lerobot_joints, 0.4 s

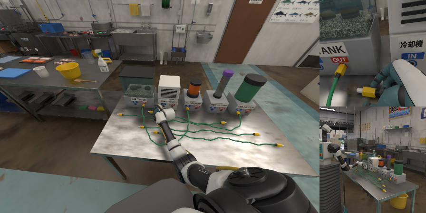R joints 24 5 76 11 -42 52, 648 -230 25, 45 56 -70, 77 -64 -1, 15, tips 15 27 124, 14 71 125, 6 44 74, -10 40 66, -22 39 59. Torso joints 354. Base. Head -24 42. Camera 84 -37 659, 66 -30 -69, -41 -91 1
{"j1.pos": 23.6, "j2.pos": 4.6, "j3.pos": 76.0, "j4.pos": 10.6, "j5.pos": -42.5, "j6.pos": 52.5, "grip.pos": 16, "thumb_x.pos": 14.8, "thumb_y.pos": 27.3, "thumb_z.pos": 123.9, "index_x.pos": 14.4, "index_y.pos": 71.2, "index_z.pos": 125.1, "middle_x.pos": 6.1, "middle_y.pos": 43.6, "middle_z.pos": 74.4, "ring_x.pos": -9.7, "ring_y.pos": 40.4, "ring_z.pos": 66.0, "little_x.pos": -21.6, "little_y.pos": 39.1, "little_z.pos": 59.4, "t1.pos": 353.7, "forward.pos": 0.0, "left.pos": 0.0, "turn_left.pos": 0.0, "pan.pos": -24.0, "tilt.pos": 42.0}

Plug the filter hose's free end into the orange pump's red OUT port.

{"j1.pos": 24.4, "j2.pos": 4.7, "j3.pos": 74.4, "j4.pos": 11.1, "j5.pos": -43.8, "j6.pos": 52.7, "grip.pos": 16, "thumb_x.pos": 14.9, "thumb_y.pos": 27.3, "thumb_z.pos": 123.9, "index_x.pos": 14.2, "index_y.pos": 69.8, "index_z.pos": 125.0, "middle_x.pos": 6.0, "middle_y.pos": 43.6, "middle_z.pos": 74.0, "ring_x.pos": -9.8, "ring_y.pos": 40.6, "ring_z.pos": 66.0, "little_x.pos": -21.3, "little_y.pos": 39.3, "little_z.pos": 59.6, "t1.pos": 353.7, "forward.pos": 0.0, "left.pos": 0.0, "turn_left.pos": 0.0, "pan.pos": -23.9, "tilt.pos": 42.0}
